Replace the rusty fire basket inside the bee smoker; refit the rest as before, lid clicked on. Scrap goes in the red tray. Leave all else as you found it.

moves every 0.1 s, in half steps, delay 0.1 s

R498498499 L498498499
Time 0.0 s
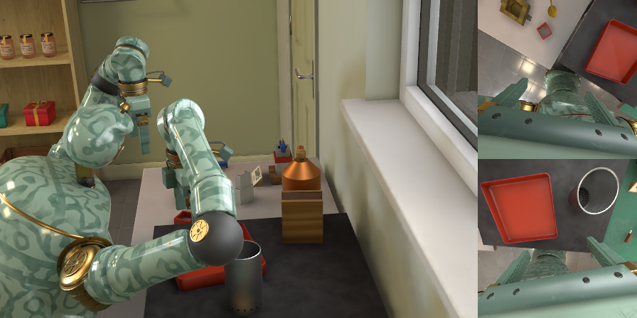C524 R463682580500600500535500406110e481658517 L430669655500600500535499406110e405646716

R498496499 L498496499
R496488499e493486496 L496488499e491486498
R496476499501500498500e487472494 L494476498501500498500e485474496
R494464498e481460492 L493464496e479462493
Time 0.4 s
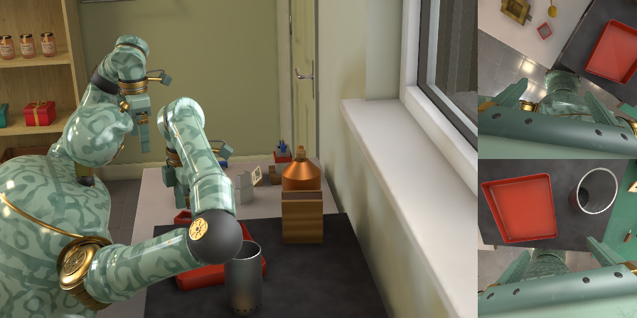C524 R463680580501600501535500406110e479655516 L430667655501600500535500406110e403644715

R497456497e478454492 L496456499e478456492
R498448499e474446494 L497448500e475448490
R497444500e474442494 L497442500e472444487
R496448499e475446495 L497448497e475448490
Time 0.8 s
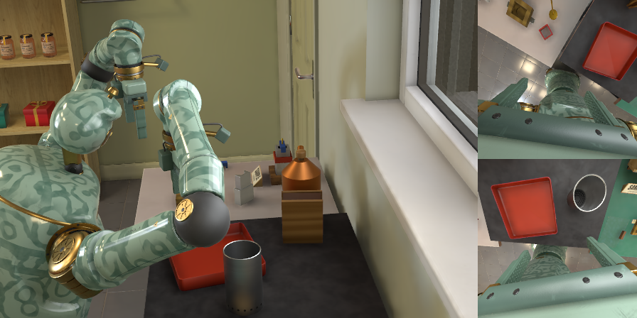C524 R462669580501600501535501406110e474644515 L429656655501600500535500406110e398633713

R498454499500500497500e478450495 L498456499e479454491
R500458500e480454496 L500458500e481456492
R498458499e481456495 L499458502e481456492
R498458499e481454495 L498456499e481454492
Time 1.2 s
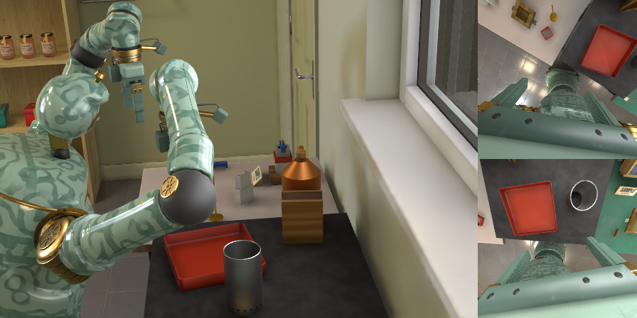C524 R462661580502600501535500406110e471637514 L429648655501600500535500406110e395626711

R498456499e480450496 L498456499e481452492
R498454499e480448496 L498454499e481452492
R498452499e480448496 L499454502e482452490
R500456500e481452498 L500456500e482454490
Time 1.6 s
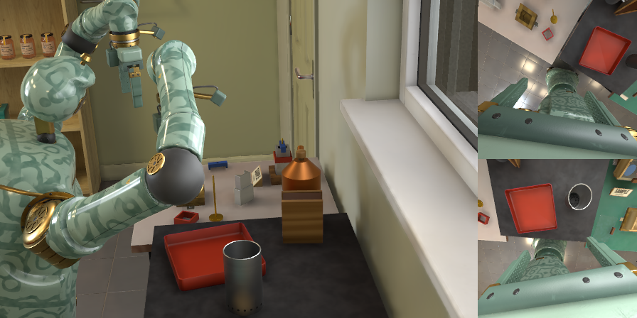C524 R462651580501600501535500406110e465624513 L429637655501600500535500406110e390613708

R500460500e484456497 L500460500e484458492
R500462500e484456497 L500460500e485458493
R500458500e484452497 L500458500e484454492
R500452500500500500500e481448498 L498452499e483450489
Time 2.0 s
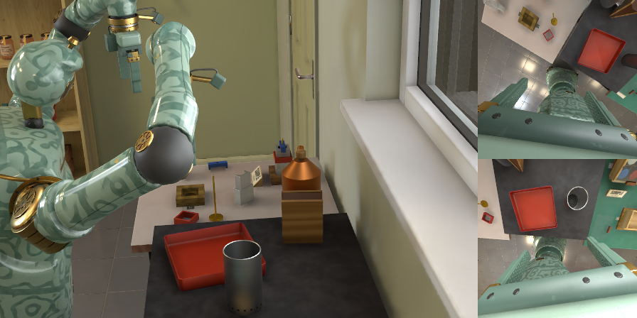C524 R462643580501600501535500406110e463617513 L429630655501600500535500406110e388606707

R500456500e483450499 L498456499e485452490
R500458500e483452499 L502458501e486454491
R500458500e483452499 L502458501e486454491
R502458501500500500500e484452500 L502458501e488454490
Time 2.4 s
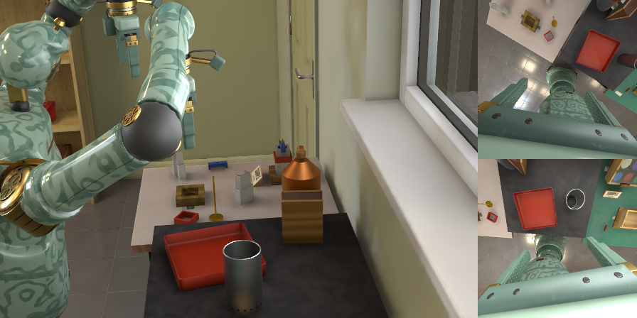C524 R463633580501600501535500406110e458604512 L430620655501600500535500406110e384594704

R502464501e487456500 L500462500e488456493
R503474500e490462497 L502472501500500500500e491464495
R503484500500500500500e494476498 L502484501499500502500e494476498
Re497490500 L503496500
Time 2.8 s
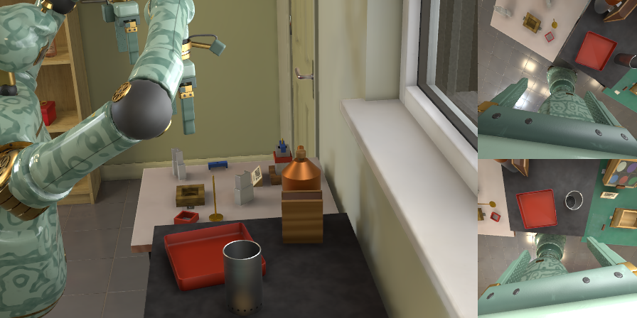C524 R463628580501600500535500406110e456597512 L430614655501600500535500406110e382587703

hold
R500498500500500500500 L500498500
hold
hold
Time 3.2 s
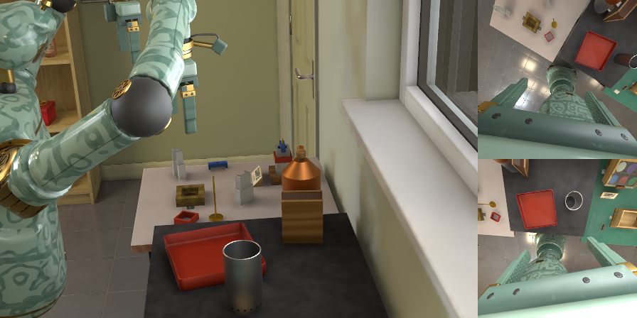C524 R464628580501600500535500406110e456596512 L431614655500600499535499406110e382586703

hold
B503502499
B508506496
B512510494
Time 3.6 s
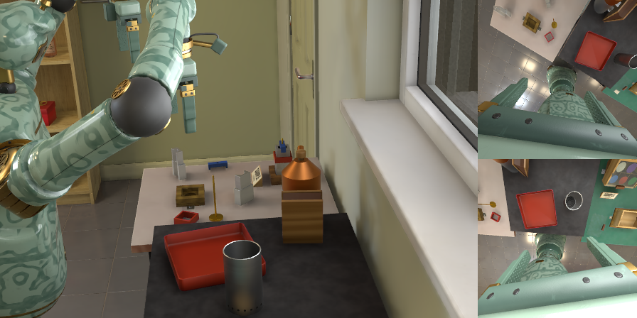C524 R464627581501600500535500406110e456596513 L431614656500600500535500406110e382586703

B516514492
B520516490
B523518489
B524519488
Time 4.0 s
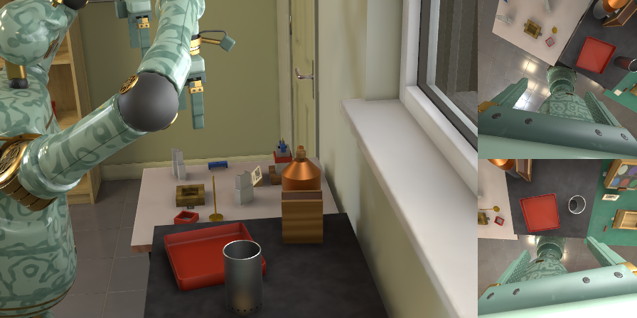C524 R468627586501600500532500405110e459596517 L437614662500600500533499405110e389586710

B525520488
R497498500 B525520488
B524519489
B521517490
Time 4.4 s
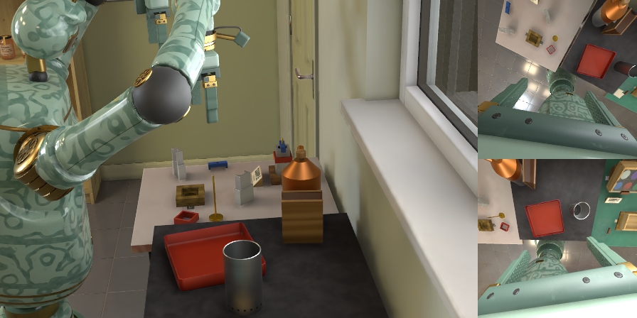C524 R475627594501600500529500404110e463596525 L447614670500600499529499404110e400586720

B518514491
B514511493
B510508495
hold
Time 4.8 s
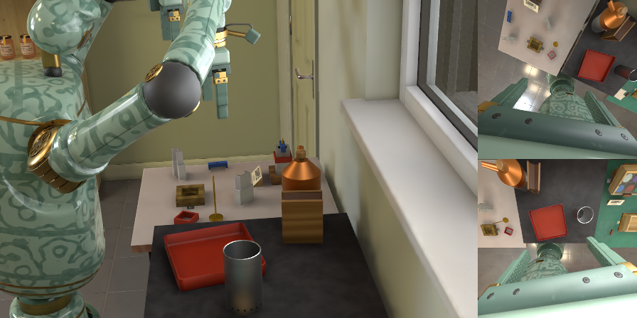C524 R480627598501600500527500404110e466596531 L454614676500600499527499404110e409586727

hold
hold
hold
hold
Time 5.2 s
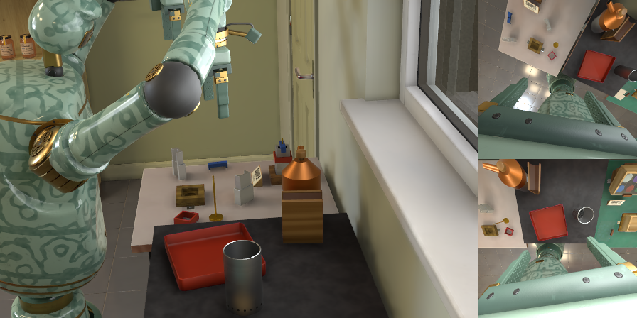C524 R480627598501600500527500404110e467596531 L454614676500600500527499404110e410586728

R506504508 L505508497500500497500
R514512514501502498500 L510518488501502496500
R528524528500506497500 L521534478502504491500
R541534541499510494491 L531550469501506486495
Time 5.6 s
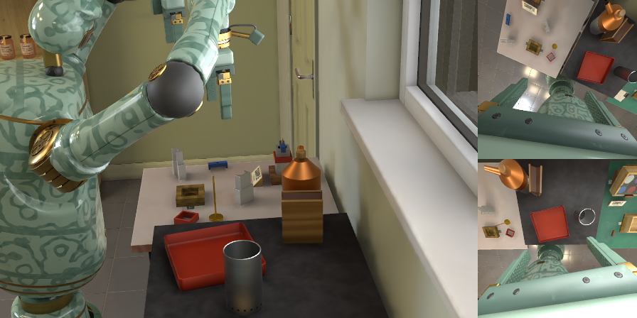C524 R482629601501600501526500403110e468597532 L455617675502600500526499403110e411587728

R555542556499512494500 L540566461501508483500
R562550564501512493490 L548576454501508480490
R566554567501512493500 L552580449502510478500
R568554566502514491491 L552582449501510477495
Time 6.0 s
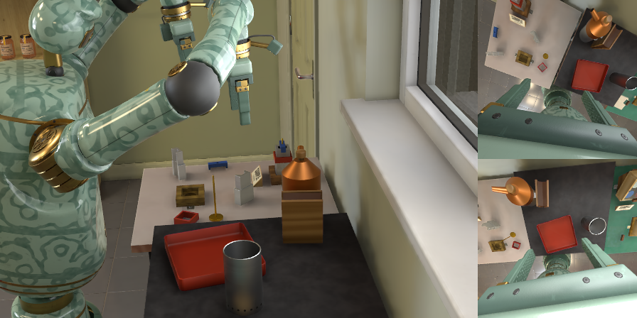C524 R494638613505600500517499402091e474600543 L465631666515599501521498402100e420593727

R568552566502514491500 L550580448502510476500
R566554567502512491491 L550580448502510476496
R568554569502512491500 L550580448502510476500
R568554569502514491490 L551582451501510477494
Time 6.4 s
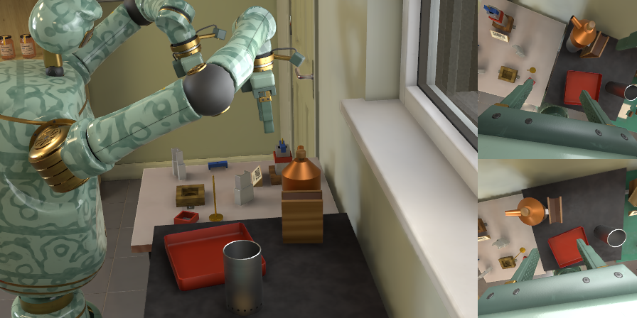C524 R508650627509600499508499400073e480605557 L475648655531595501514497401091e430601723

R568556566502514491500 L551580451501510477500
R564556563502514491490 L550580448502510476496
R556554554502512491500 L550580448503510477500
R544550544502510491490 L550580448503510477495
